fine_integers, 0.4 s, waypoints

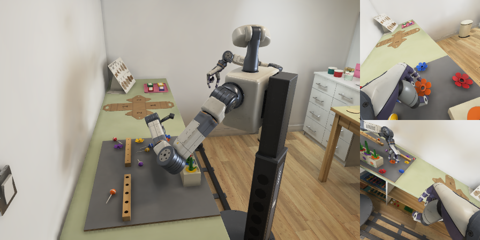R 430 -330 276, -14 14 -98, 70 71 0, 17, tips 15 24 125, 15 70 125, 6 43 74, -10 40 66, -21 39 60. L 462 151 61, -20 -28 -94, -76 65 -3, 28, tips 15 -15 124, 15 -72 126, 7 -44 67, -10 -41 60, -21 -39 54. Base. Camera -429 1215 806, 54 -74 -41, -80 -60 1
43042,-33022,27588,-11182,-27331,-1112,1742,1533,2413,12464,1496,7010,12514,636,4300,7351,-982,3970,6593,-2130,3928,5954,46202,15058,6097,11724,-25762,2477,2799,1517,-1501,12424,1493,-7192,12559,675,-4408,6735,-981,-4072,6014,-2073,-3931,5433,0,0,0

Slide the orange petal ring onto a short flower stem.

43083,-33027,27573,-10979,-27430,-1099,1784,1541,2428,12370,1490,7047,12515,630,4317,7381,-980,4005,6546,-2150,3973,5899,42378,15349,14480,8151,-26917,1792,1272,1575,-2089,12355,1557,-6643,12464,674,-4405,6669,-997,-4086,6005,-2021,-3919,5405,19,-12,0
